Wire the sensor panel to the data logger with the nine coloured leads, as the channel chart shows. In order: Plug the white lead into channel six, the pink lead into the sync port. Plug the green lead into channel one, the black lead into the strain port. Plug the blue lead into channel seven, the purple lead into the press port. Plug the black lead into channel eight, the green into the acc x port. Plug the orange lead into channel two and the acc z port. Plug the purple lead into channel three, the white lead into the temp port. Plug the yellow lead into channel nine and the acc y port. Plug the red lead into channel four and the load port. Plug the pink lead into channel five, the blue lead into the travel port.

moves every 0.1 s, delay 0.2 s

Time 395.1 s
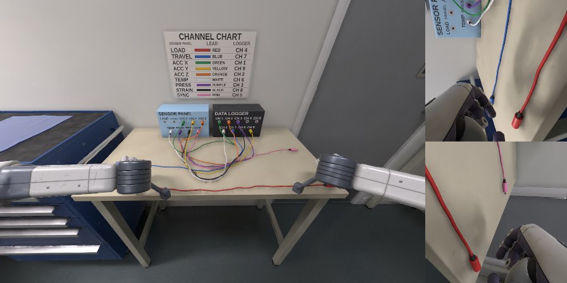C533 R608598338574567498503500600011t518528607i518566608m506543574r490540566l479539559e636551264 L422597335426567501498500400011t518472607i517434608m506457574r490460566l479461560e378551287 E500534

R500515500 L500515500
R500512500 L500511500
R500507500 L500507500
hold
hold
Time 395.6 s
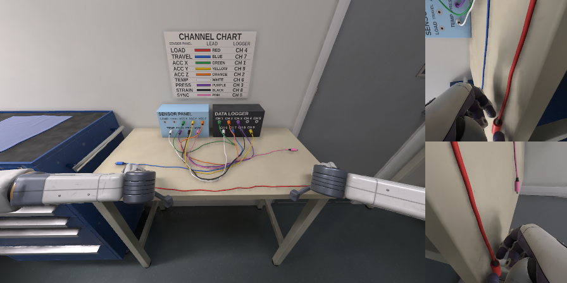C533 R609606338574567497504500600011t517528607i518566608m506543574r490540566l479539559e636554265 L422606335426567501498500400011t518472607i517434608m506457574r490460566l479461560e379555288 E500534

hold
Rt501505500i501495500 Lt500495500i500505500
hold
R501501500i500495500 Li501505500
Ri500495500 Li501505500
Ri500495500 Li501505500
Rt500497500i501495500 L499500500t500503500i500505500
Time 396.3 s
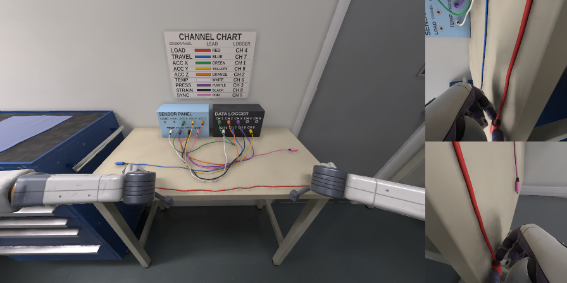C533 R609606338574567497504500600005t517532606i518562608m506543574r490540566l479539559e636554265 L422606335426567501498500400005t517468606i518438608m506457574r490460566l479461560e379555288 E500534

Rt500499499i500498499 Lt501501499i500501499
Rt501504498i501496497m500500498r500500498l500500498 Lt501496497i501503497m500500498r500499498l500500498
Rt501509496i501494496m500500497r500500497 Lt501493497i501503497m500500497r500500497
Ri501493496m500500497l501500497 Lt500497499i500501499m500500497l501500497
Rt501509496i502491496m500500497r500500497 Lt500497499i500504499m500500497r500500497
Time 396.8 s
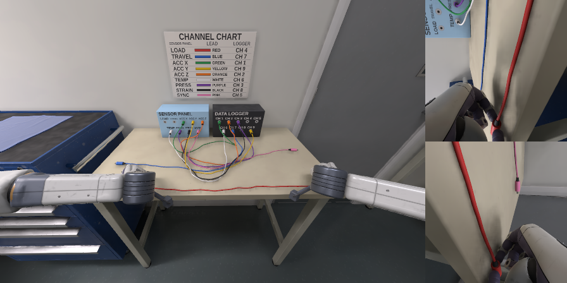C533 R609606338574567497504500600004t518532606i518558608m506543573r490540565l479539559e636554265 L421606335426567501498500400004t518468606i519442607m506457574r490460566l479461560e379555288 E500534

Rm500500497r500500497l501501498 Lm500500497r500500497l501499497
Rm500500497l500500498 Lm500500497
Rm500500497r500500497l500500498 Lm500500497r500500497l500500498
Lm500500497l500500498
Rm500500497r500501497l500501498
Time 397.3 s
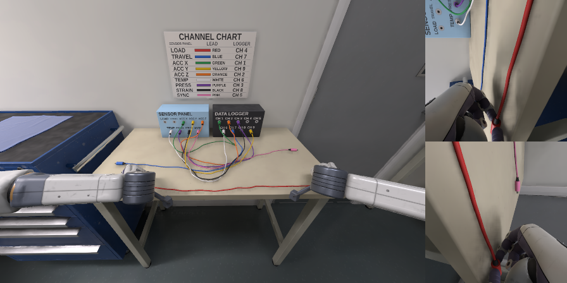C533 R609606338574567497504500600002t518534606i519558608m506543568r490540561l479540555e636554265 L421606335426567501498500400002t518466606i518441608m507457569r490460561l479460555e379555288 E500534

Lm500500497r500499498l500499498
R500501500 L500499500
R500498500m500501498r499501498l500501498 L501496500
R499492500 L501492501m500499499r500499499l500499499
R498480502500497499500t501507497i501492496 L501482503500503500500
R494466507500491500500t500504498i500495497m500501499r500502499 L501470505500508500500e493483490
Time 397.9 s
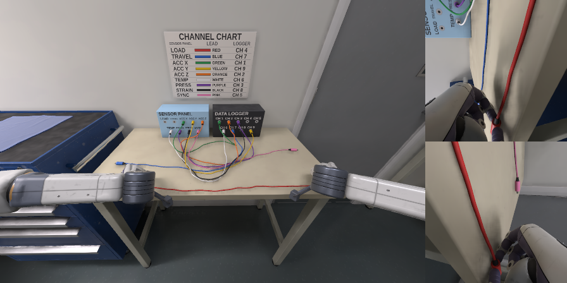C533 R609606338574567497504500600002t518534606i519558608m506544564r490541557l478541552e636554265 L422605335426567501498500400002t518466606i518441608m507457564r490459558l478459552e379555288 E500534

R491458511500486500500t500503499i500496498 L501463508500513500500e489480484
R488458514500482500500r500501500 L502463512501517500500e487481480
R485462518500480500500t500504498i500495497 L502466515500519500500i501505498r499499499e486486478
R482465522500479500500i501494497 L503468518500519500500t499496498i501506497
R479470525501480500500t500506497i501493496 L503471521500519500500t499495498i501507497m500499499l500500499
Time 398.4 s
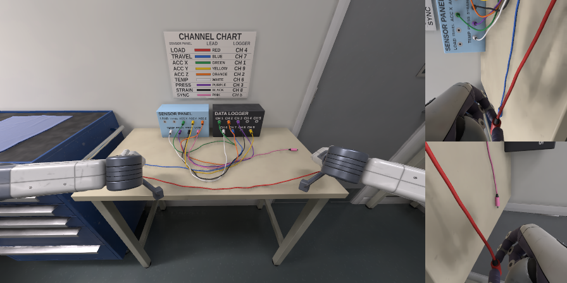C533 R605589343574567512484500599003t518534606i519558608m506545563r490543556l478542551e637551261 L422590340427567515479500402003t518466606i518441608m507456564r490458557l478458552e375548283 E500534

R476477528501480500500t501507497i502492496 L504475526500520500500t500494497i502508496
R473484530500479500500t501508496i502491495 L505481530500520500500t501493497
R471490532500479500500e493490515 L506485533501520499500t501492496i502509495
R470495532500479501500t500509496i501490495e492491516 L506490534501519499500
R469498532500480501500 L506494535500519499500t500491496i501510495
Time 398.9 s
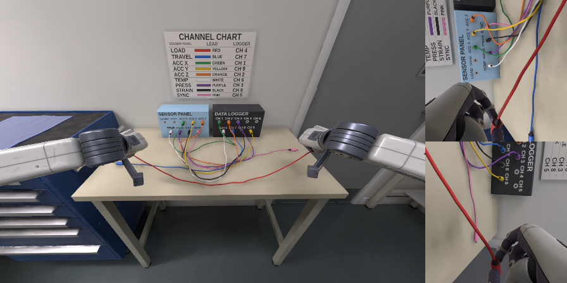C533 R593577357565567536451501587003t518534606i519558608m506545563r490543556l478542551e636548264 L425578352436567538449499414003t518466606i519442608m507455563r490458556l478458551e370545275 E500534

R469500532500480500500 L507498536500520500500
R469500532501479500500 L507500537500520500500
R469501532501479501500 L507501537501520500500e503500506
R469500532500479501500 L507501536500520499500e505497508
R470501532500480500500 L507502535500520499500
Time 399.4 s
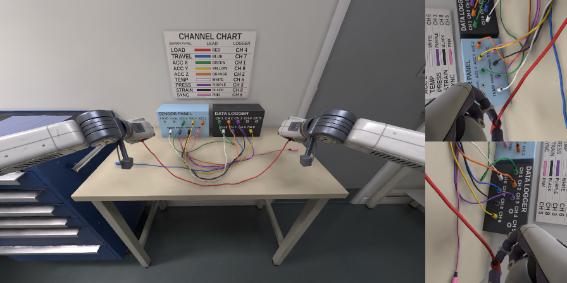C533 R577576374549567556424500565003t518534606i518558608m506545563r490543556l478542551e631544273 L429575370451567556424499435003t517466606i518442608m507455563r490458556l478458551e370546275 E500534

R470501532500480500500 L507502536500519500500
R469501533500479501500 L507502537500519500500
R469500533500479501500 L507502537500520500500
R470502533500479500500 L506502537500520499500
R471503533501480500500 L505503536501519500500
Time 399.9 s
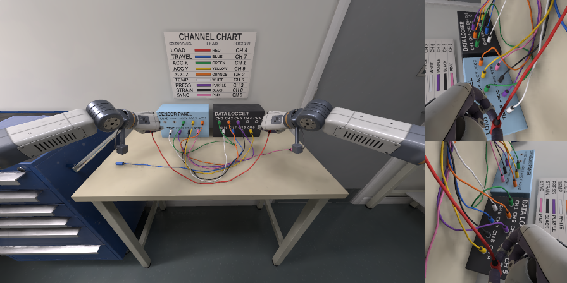C533 R561576390527567569407500536003t518534606i518558608m506545563r490543556l478542551e623543285 L433576389472567569407499463003t517466606i518442609m507455563r490458556l478458551e374545281 E500534

R474505535501480500500 L505507535501519500500
R479509536501480500500 L504511534501518500500
R485513535500484500500 L503514532500514500500
R492515532 L501514529501508500500
R498512525501497500500 L501511523t501492496i502509494r500499499
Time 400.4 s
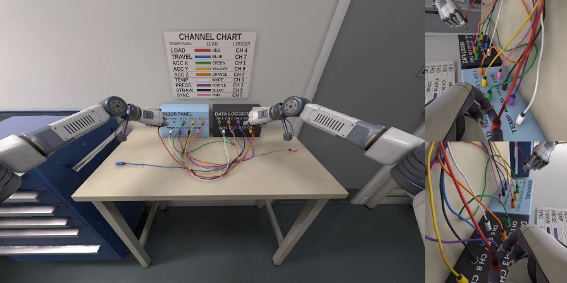C533 R547579407502567574400500503003t518534606i518558608m506545563r490543556l478542551e609549300 L436579406496567574400500494003t517466606i518442609m507455563r490458556l478458551e385552294 E500534

R500507516t500507497i501493496e485504509 L500506515t501495498i501507496
R500502508t500504498i501495497 L500501508t501496499i501506497r500499500
L500500503
Rm500500501 Lr500500501
Li501505497m500500501
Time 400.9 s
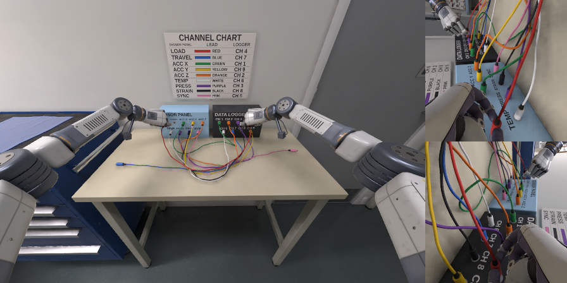C533 R546584417499567575400500498003t518534606i518558608m506545563r490543556l478542551e598555308 L436584415499567575400500498003t518467607i518442608m507455563r490457556l478458551e394557303 E500534

R501500500
hold
hold
R500500503498499500500t500506497i501492496r500500501l500500501 L500499502498500500500t500493497i501507496l501500501
R500500506497499500500t501509496i502491495 L499499504496501500500t501491496i502509495
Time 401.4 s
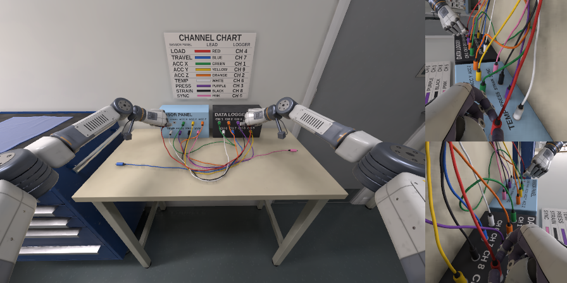C533 R546584417499567575400500498003t518534606i518558608m506545563r490543556l478542551e598555308 L436584415499566575400500498003t518467607i519443608m507455564r490457557l478458551e394557303 E500534

R499500507497499500500i502490495l501500500 L500499505i502509494l501500500
R499501506m500500499r500501499l500500499 L500500506t501490495i502510494m500500499r500500499
R500500505 L500499506
R501500505 L499499506
R502501507t500510495i502489494 L499500506t500488494i501511493
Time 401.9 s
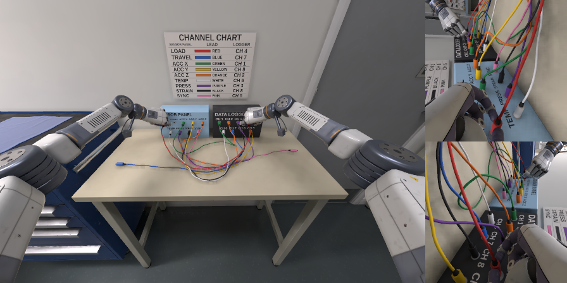C533 R545584419498569572400500497003t518534606i518558609m506545563r490543556l478542551e594555310 L436584417499569572400500499003t518467607i520443608m507455563r490457556l478458551e398556305 E500534

R502502508t500512494i502487492 L499502508t501486493i502513492
R502503508t501514493i503486491 L499503508t501484492i502515491
R502503508t501516492i501484490 L498503508t501482490i504516490
R500503507t502517491i498484489 L498503508t500480489i504518489
R501502509t502519490i502481487 Lt500480488i504518488
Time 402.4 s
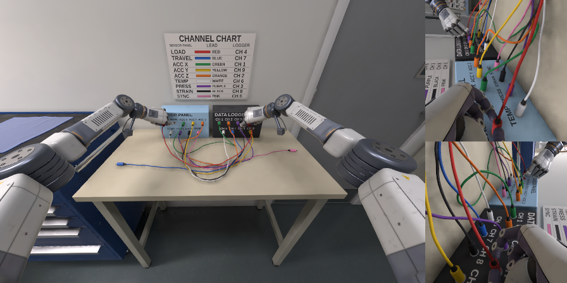C533 R546584422498569572400500497002t518534605i522558608m506545563r490543556l478542551e591556313 L436583419500569572400500499003t519467607i518443608m507455563r490457556l478458551e401557308 E500534

R502503509 L498504509
R503503509 L498504509
R503504509i503481487 L498504510
R503504510
R503504510 L498504510
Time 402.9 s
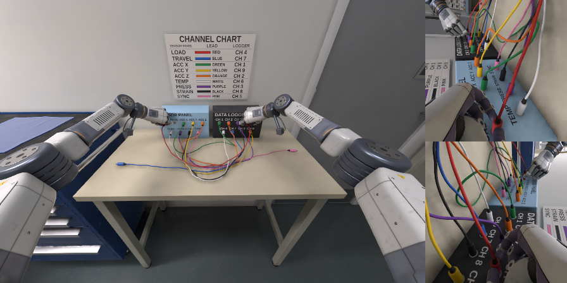C533 R545584423497569572400500496003t520534606i520558608m506545563r490543556l478542551e589556314 L436583420500569572400500500003t519467607i519443607m507455563r490457556l478458551e403557309 E500534

R503503508
R503503509 L498503508
L497504509
R504504510 L497504510
R504504511
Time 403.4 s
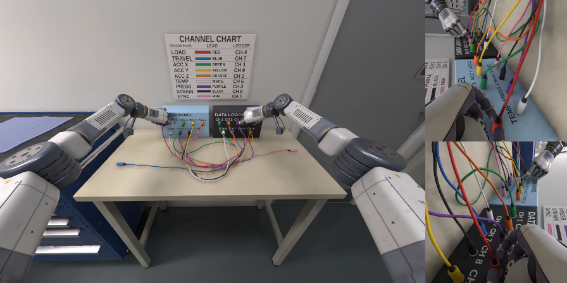C533 R545584423497569572400500496003t520534606i519558608m506545563r490543556l478542551e588556315 L436584421500569572400500500003t520467607i519442607m507455563r490457556l478458551e404557310 E500534

R504504512 L497504511
L497504512
R504505512 L497505512
R504505513 L497505512
L496505512
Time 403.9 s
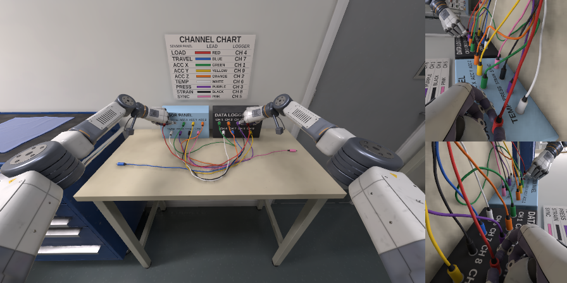C533 R545584424497569572400500496003t521534606i519558608m506545563r490543556l478542551e586556316 L436583422500569572400500500003t520467606i519442607m507455563r490457556l478458551e406557311 E500534

R505505514 L496506513
L496506514
L496506513
R503504509 L498504508
R501502504 L499503503
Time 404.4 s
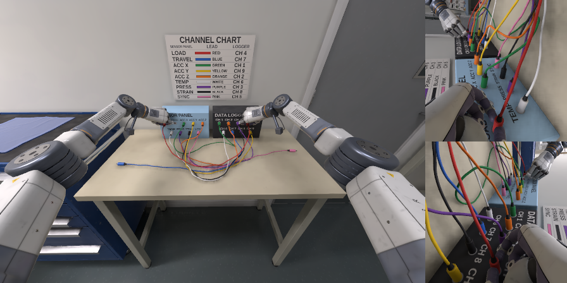C533 R545584425497568573400500496003t521534606i519558608m506545563r490543556l478541551e585556317 L436583423500568573400500500003t521467606i519442607m507455563r490457556l479458551e407557313 E500534

R501502503 L500502502
hold
R501502503
hold
hold
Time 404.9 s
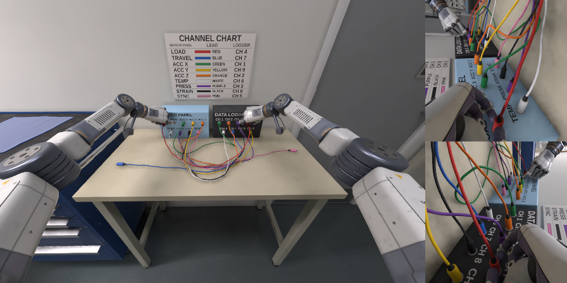C533 R545584423498569573400500497003t521534606i519558608m506545563r490543556l478541551e588556314 L436583421500568573400500499003t520467607i518443608m507455563r490457556l479458551e404557309 E500534

R501501500 L500502500
R500501498 L501501498
R500501497 Lt500480488
Rt500515491i503484490 L501501498t501482489i504517489
Lt501480487i504519487
Rt501517489i504482488
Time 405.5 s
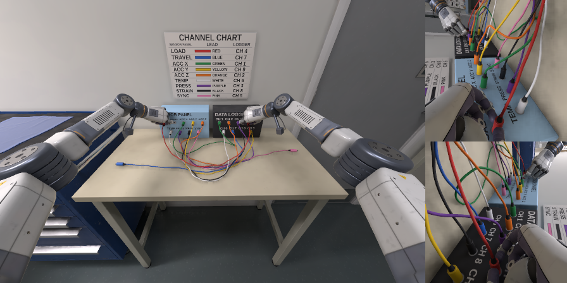C533 R545584422498569573400500497003t519534607i519558609m506545563r490543556l478541551e590556312 L436583420499569573400500499003t519466607i518442608m507455563r490457556l478458551e403557308 E500534

Rt501519488i504481487
R500500499t500510494i502489494 Lt501489494i502510494
R500500500t501500500i501500500 L501500500t501500500i499500500
Rt500498500i500502500 Lt500502500i499498500
R500499500t500495501i500504500 Lt500505500i499495500
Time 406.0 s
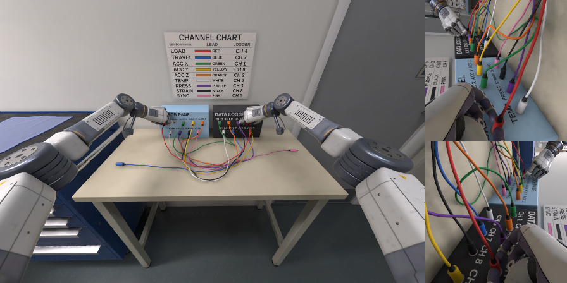C533 R545584422498569572400500497003t519534607i518558609m506545563r490543556l478541551e590556312 L436583420499569572400500499003t519466607i519443609m507455563r490457556l478458551e403557308 E500534

R500496498t499493500i499508499m500499503r500499502l500499501 L500496498t499507500i499491499m500501503r500501502l500501501
R500490493t499494500m500499506r500500504l501497503 L500491494t498507500i499493499m500501506r500500504l501503503
R501484484500502500500t498498499i499504499r500499504l501498505e522488489 L499484485500498500500t499501500r500501504l500502505e479488486
R501482473500507500500t499501500m500500506r500497504e535483481 L500482474500494500500m500500506r500502506
R505485469500513500500t499502500i500499500m500500506r500497504e539478476 L497485468500489500500i500501500m500500505r500502505l500500502
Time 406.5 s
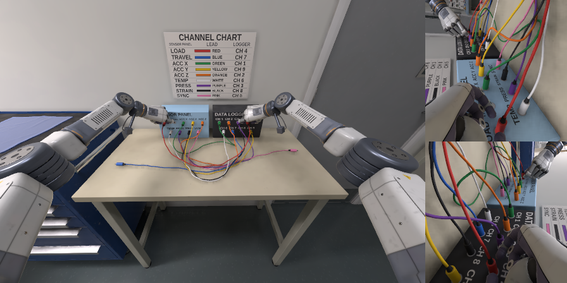C533 R545581420498569572400500497014t519527607i518566608m506544567r490543558l478539553e591555311 L436581418499569572400500499014t518474607i517434608m507456567r490458559l479460553e402556307 E500534

R509491472501517500500r500500503l500501503e534477476 L495491469500485500500i500501500m500501505r500501504l500500502
R515498479500519500500r500501504e525475478 L491498473500482500500
R520501485500520500500r500500502l500500502 L488500477500481500500r500500502
R523501488500520500500m500500501r500500502l500500502 L486500478500482500500l501500502
R525501489500520500500r500499501 L484500478500482500500
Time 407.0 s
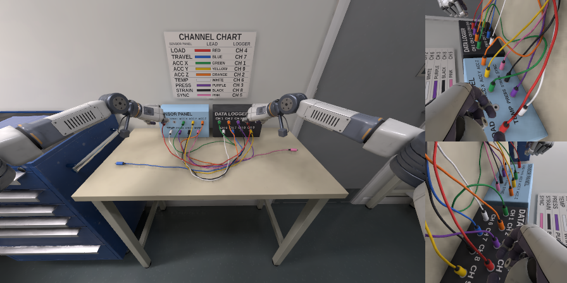C533 R551576408517568571402501522011t517528607i518566608m506544573r490541564l478540558e607544301 L433576405482569570403499476011t518472607i517435608m507457574r490459565l478461557e386546295 E500534

R525501490500520500500l501500501 L483501478500481500500
R526501492500520500500 L482502480500481500500l500500501
R526502493500521500500e505493493 L481503481500481500500l500500501
R526503494500521500500l500499500e503494495 L480503481500481500500
R525504494500521500500e501495497 L481504481500481500500
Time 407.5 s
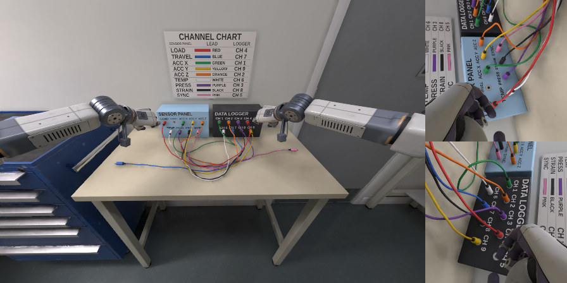C533 R564576403539568562415501553011t517529607i518566608m506544574r490540566l479540559e612536295 L424576394461568562415499448011t518472607i517435608m507457574r490460566l479461559e378540285 E500534

R525505494500520500500 L481505481500481500500
R525508494500520499500 L481507481500480500500
R525509494500520499500 L481508482500480501500
R524511494500521499500 L482511483500481501500
R523512494501521500500 L483512483500481501500
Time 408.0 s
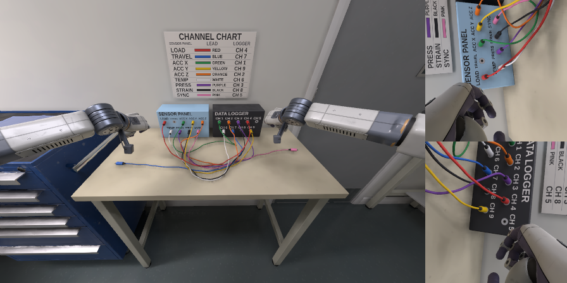C533 R577579399558568545438501579011t517529607i518566608m506544574r490540566l479539559e613535293 L414578384443568547436500423011t518472607i517435608m507457574r490460566l479461559e374541280 E500534

R523514494501520499500 L483513483500481500500e500501500
R522515495500520499500 L484514484500481500500e501500502
R521516495500520499500 L484516485500481501500
R520517495500520500500 L485518486500481501500
R519518495500520500500 L486520486500481501500
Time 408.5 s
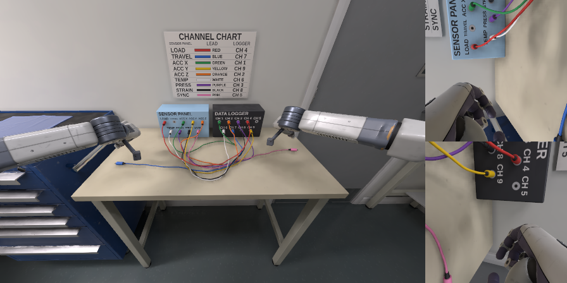C533 R589585396570567523469500595011t517529607i518566608m506544574r490540566l479539559e612537296 L405585375431568527464500407011t518472607i517435608m507457574r490460566l479461559e373542279 E500534

R519519495500520499500e487505512 L487519486500481500500
R517517496500518499500 L488518488500483501500
R513514497500514499500 L490514490500487501500
R508509498500510500500 L494509494500491501500
L497504497500496500500
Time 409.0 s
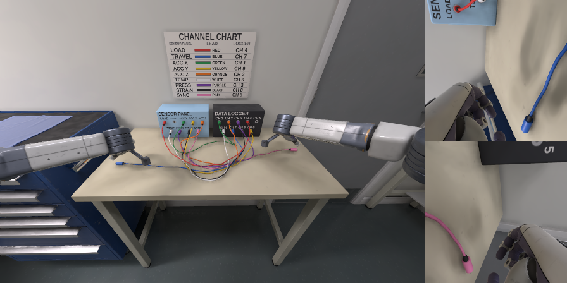C533 R599594392574567499501500600011t517529607i518566608m506544574r490540566l479539559e607540300 L398593367426567505494500400011t518472607i517435608m507457574r490460566l479461559e375545282 E500534

L499501499
hold
hold
R501511501 L501511501
R502522501500499500500 L501521502e502505504
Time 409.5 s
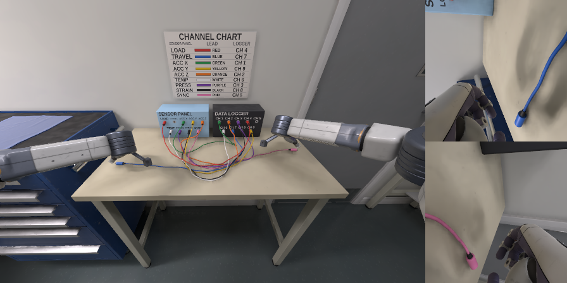C533 R600595392574567495507500600011t517529607i518566608m506544574r490540566l479539559e605541302 L397595366426567501499500400011t518472607i517435608m507457574r490460566l479461559e375546283 E500534

R502526501 L501526501e503505505
R501521501 L501521501500501500500
R500515500 L501515500
R500511500 L500511500
R500506500 L499507500
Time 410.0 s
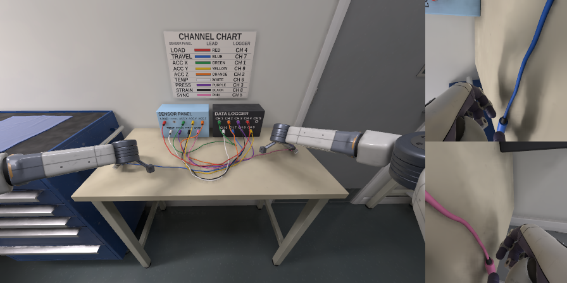C533 R601604392574567495506500600011t517529607i518566608m506544574r490540566l479539559e605545303 L397604366425567501498500400011t518472607i517435608m507457574r490460566l479461559e376548284 E500534

R500503500
L500501500
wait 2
Rt501505500i501495500 L499501500t500495500i501505500
hold
Ri501495500 Li500505500
Ri500495500 Li500505500
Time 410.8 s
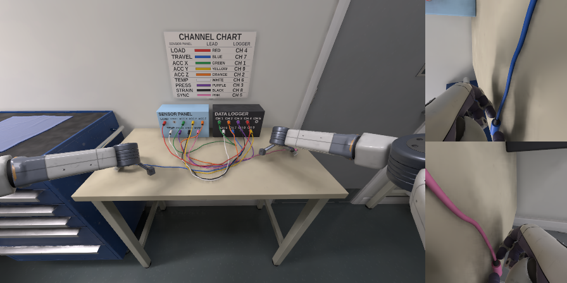C533 R601606392574567496506500600010t517529607i518565608m506544574r490540566l479539559e605547303 L397606366426567501498500400010t517471606i518435608m507457574r490460566l479461559e376549285 E500534

R501502500i500495500 Lt500499500i500505500
Rt500497500i500495500 Lt500498500i500501500
Rt501500499i501497498 Lt501499498i501502498
R501501500t501504497i501495496m500500497r500500498l500501498 L499500500t501496497i501505497m500500497r500500497l500500498
Rt501509495i501493495r500500497l501500497 Lt502493495i502509495l501500497
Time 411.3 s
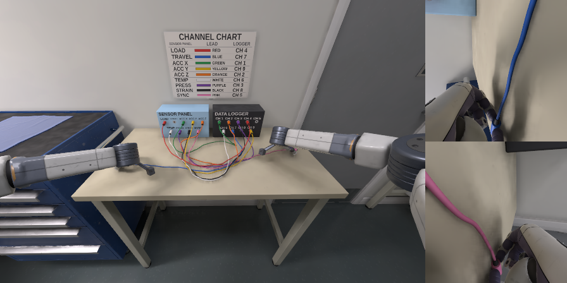C533 R600606392574567496506499600004t517533607i518559608m506544574r490540566l479539559e605547303 L397606366426567502498500400003t517467607i518441608m507457574r490460566l479461559e376549285 E500534

R500499500t501508496m500500497l501501497 L500498501t501496498i501505498m500500497r500500497
R500494500t501509497i502491497m500500497r500500497l501501497 L501494501t500497499i501504499m500500497r500500497l501499497
R499488501500499500500t500505498i501494498m500500497r500500497 L502487501m500500497r500500497
R498478501500494500500t500503499i501496499m500500497l500500498 L504476502500505500500m500500497l500500498
R497471501500488500500m500500497r500500497l500500498e512484488 L505467504500510500500m500500497r500500497l500500498
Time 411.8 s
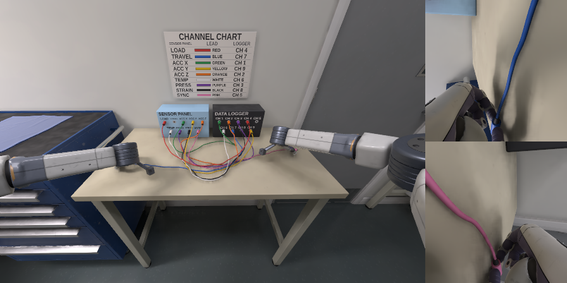C533 R601606392574567495506500600003t518534606i518559607m506544571r491540563l479540556e605546303 L397606366426567501498500400002t518466606i519441608m507457570r490460563l479461556e376549284 E500534

R497469501500484500500m500500497l500500498 L507464505500515500500
R495472502500481500500m500500497r499501498l500501498 L508466506500518500500m500500497r500499497l500499498
R495476503500480500500 L509469509500520500500e491491484
R494476504500479500500i500496497m500501498r500501499l500501499 L511471511500520500500t500496498i500505497m500499498e493489486
R493476504500479500500r500501499l500501499 L515474512500519500500i500506497r500499499l500499499
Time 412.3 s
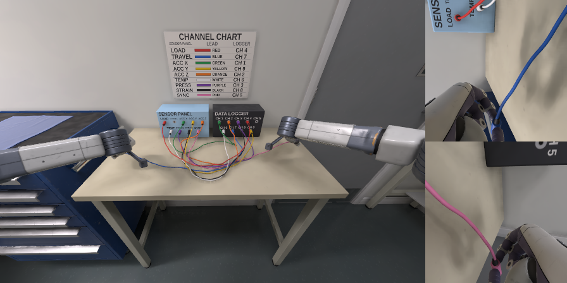C533 R599593394574567510486500599003t518534606i519558608m506544566r490540559l479540553e611540297 L400591369427567515480500402002t518466606i519442608m507457566r490460559l479460553e373545279 E500534

R490477504500479501500t500505498i501495497 L518477513500519500500t501494497i501507496m500499499
R487479504500479501500i501494497m500500499r500501499 L522481516500520500500i502508496m500499499l500499499
R484483505500480500500t500506497i501493496r500501499l500500499 L524486517500520499500t501492496i502509495r499499499
R481486505500480500500t500507497i501492496e504494493 L526491518500519499500
R478489506500479500500t501508496i502491495r499501499 L527494518500519499500t500491496i501510495
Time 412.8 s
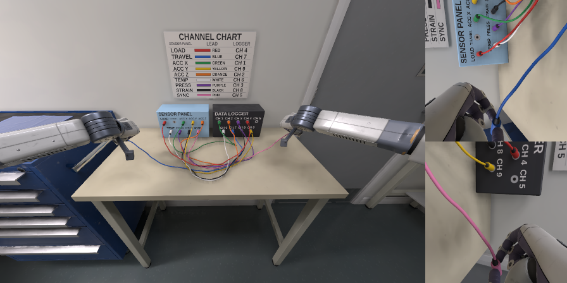C533 R594582396566567535452500588003t518534606i518558608m506545564r490541557l478542552e618537289 L408579376435566538449500414003t518466606i519442608m507455564r490458557l478458552e372541276 E500534

R477492506500479501500 L527497518500519500500r500499499
R477495505500480501500t501509496i502490495 L528499518501520500500
R476497505500480501500 L529500518501520500500
R476498505500480500500 L528500518500520500500
R475499506500479500500 L528500518500520500500e512494514
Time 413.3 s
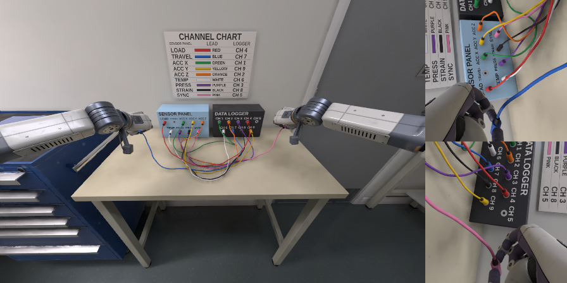C533 R583577400549567556425500566003t518534606i519558608m506545563r490543556l478542551e619536287 L422576386451567556424500435003t517466606i518442608m507455563r490457556l478458551e375540280 E500534

R475500506500479500500 L528501518500520499500
R476501506500479500500 L528501519500519499500
R476502507500479500500 L527502519500519500500
R477503508500479500500 L526503521500519500500
R477505510500479500500 L524504522500520500500
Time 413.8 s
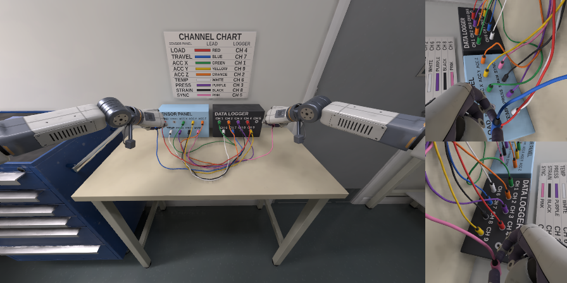C533 R570576403528567569407500537003t518534606i519558608m506545563r490543556l478542551e617538290 L437576395473567569407500463003t517466606i518442608m507455563r490457556l478458551e380539288 E500534

R482507514500479500500 L519508524500519500500
R486510518500481500500 L514512526501517500500
R492513522500487500500 L508515527501511500500
R496514525t500508496i502492495e474511520 L503514526
R499510521501499500500t500507497i501493496e479504516 L500508519t501492497i502509495
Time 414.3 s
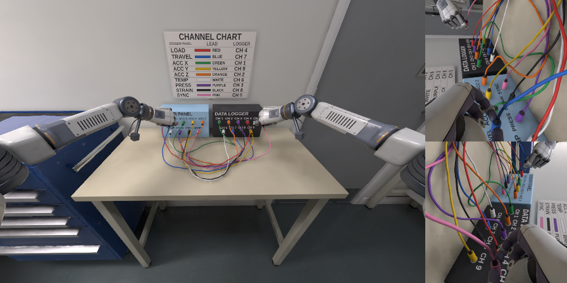C533 R559579409503567574400500504003t518534606i519558608m506545563r490543556l478542551e611549299 L448579407495567574400500494003t517466606i518442608m507455563r490457556l478458551e390549299 E500534

R499504513t499504498i500495497e486502511 L500504511t500495498i501506497m500500499
R500500505 L500500505t500496498
Rt500504498 Lm499500500
Lm500500501r500500501
hold
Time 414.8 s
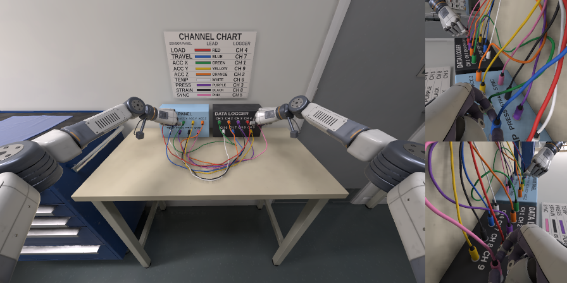C533 R558583417499567575400500498003t517534606i518558608m506545563r489543556l478542551e602553306 L449583415499567575400500498003t517467607i518442608m507455562r490457556l478458551e398553305 E500534

L499500500
R500500500
R500500501t500505498i501494497m500500501r500500501l501500501 Lt501495498
R500500503498499500500t501508496i502491495 L499500502499500500500t501492497i502509495
R499500505496498500500t501509496 L499500504498501500500t501491496i502510494
R498501506i502490495m500500499r500501499 L499500505r500500499
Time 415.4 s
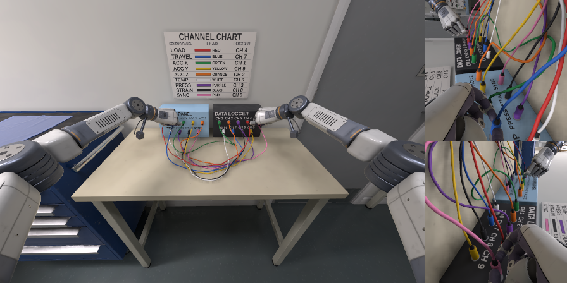C533 R558583417499566575400500499003t517534606i518558608m506545563r490543556l478542551e602553306 L449583415499567575400500498003t517467607i518442608m507455563r490457557l478458551e398553305 E500534

R499501506l500500499 L500500506
R501500506 L500500506m500500499
R501499506 L499500506
R501501507t501511494i502489493 L498502507t501490495i502511494
R501502508t501513493i503487492 L498503508t501488494i503513493
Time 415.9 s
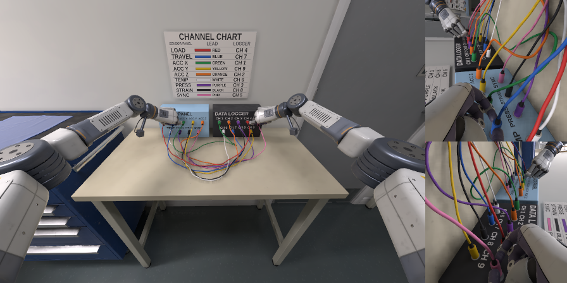C533 R558583420498569572400500497003t518534606i519558608m506545563r490543556l478542551e596553309 L449583418499568573400500499003t518467607i518442608m507455563r490457556l478458551e401554307 E500534

R502503508t501515492i503486491 L498503508500499500500t501486493i503514492
R502503508t500517491i503484490 L498502508t501484491i504516490
R502504508t500519490i504483489 L498503508t501482490i504517489
R502504509t500520489i504482488 L497503509t501480489i504519488
R502504509 L497504509
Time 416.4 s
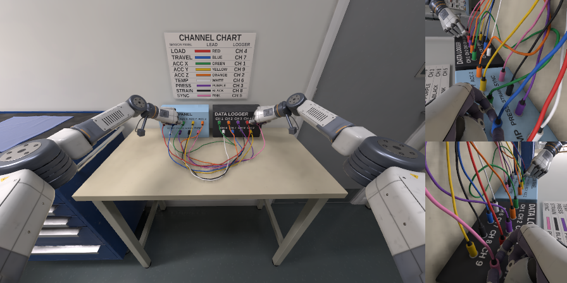C533 R558583422497569572400500496003t520533606i518558608m506545563r490543556l478542551e593553312 L449583420499568574400500499003t519467606i518442608m507455562r490457556l478458551e404554310 E500534

R502504509 L497504510
R502504510
R502504509499501500500 L498504510
R502504508 L498504509
hold
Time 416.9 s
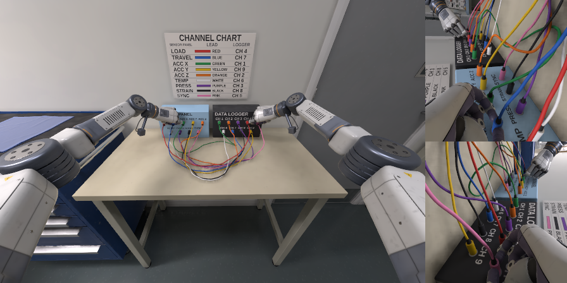C533 R558583423497569572400500496003t520534606i519558608m506545563r490543556l478542551e591553313 L448583421499568574400500499003t519466606i519442608m507455562r490457556l478458551e405554310 E500534

R503504509 L497504509
R503504510
R503505510 L497505510
R503505511 L497505511
hold
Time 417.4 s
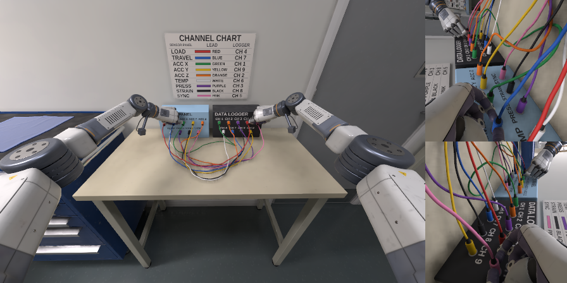C533 R558583424497569572400500496003t520534606i519558608m506545563r490543556l478542551e589553314 L448583422499568574400500499003t519466606i519442608m507455562r490457556l478458551e406555311 E500534

R503505512 L496506512
R504506512 L496506512
R504506513 L496506513
R504506513
R504507514 L496507514
